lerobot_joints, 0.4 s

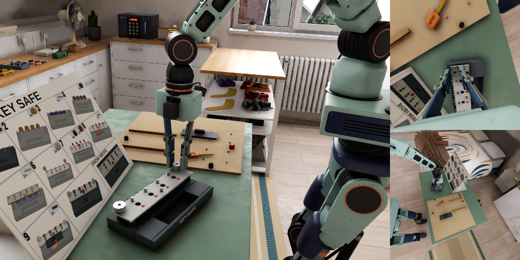R joints -46 43 -7 99 9 38 124, 421 333 76, 0 1 -100, -100 1 0, 25. Torso joints 438. Base. Camera 120 995 476, 33 -86 -40, -92 -38 5
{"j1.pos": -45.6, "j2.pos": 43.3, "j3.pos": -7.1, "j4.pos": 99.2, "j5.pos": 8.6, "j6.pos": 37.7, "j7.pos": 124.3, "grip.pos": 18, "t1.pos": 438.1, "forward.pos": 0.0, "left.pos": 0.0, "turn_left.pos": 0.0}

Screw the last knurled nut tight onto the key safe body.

{"j1.pos": -49.2, "j2.pos": 43.6, "j3.pos": -11.5, "j4.pos": 99.0, "j5.pos": 13.1, "j6.pos": 38.3, "j7.pos": 137.7, "grip.pos": 10, "t1.pos": 438.3, "forward.pos": 0.0, "left.pos": 0.0, "turn_left.pos": 0.0}
